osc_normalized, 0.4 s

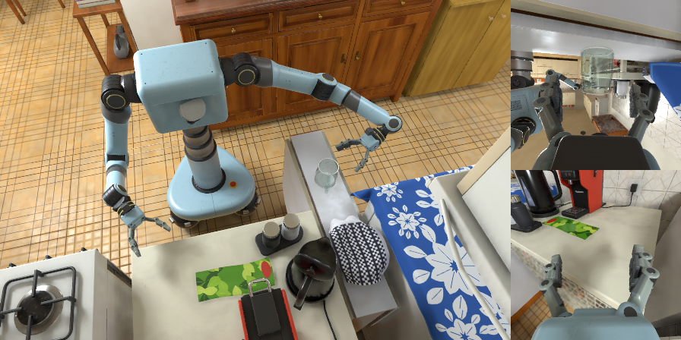R 585 -194 831, 83 51 -21, 53 -85 3, 104. L 377 589 767, 24 -86 -45, 97 26 2, 104. Camera 1100 77 1948, -54 10 -84, 22 97 -3

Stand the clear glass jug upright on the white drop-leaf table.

done
